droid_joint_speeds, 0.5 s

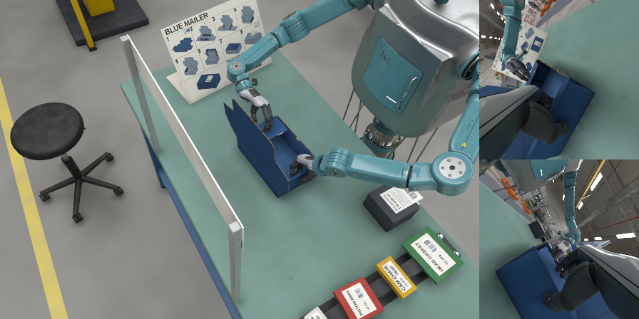R joints 48 31 -46 56 124 -73 -115, 524 -142 78, 22 58 -78, -24 81 53, 47, tips 15 17 124, 21 81 126, 4 76 126. L joints 73 34 -94 86 84 -36 -52, 513 91 41, 33 5 -94, 5 100 6, 3, tips 16 -37 123, 21 -56 125, 3 -54 124. Torso joints 352. Base. Camera 1007 574 1135, -27 -49 -83, -88 48 0

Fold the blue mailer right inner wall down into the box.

[0.08, 0.17, -0.28, 0.53, -0.56, 0.48, 0.64, 0.63, 0.002, 0.005, -0.002, 0.000, -0.004, -0.001, 0.000, -0.005, -0.002, 0.00, 0.00, 0.00, 0.00, 0.00, 0.00, 0.00, 1.00, 0.000, 0.000, 0.000, 0.000, 0.000, 0.000, 0.000, 0.000, 0.000, 0.000, 0.000, 0.000, 0.000]
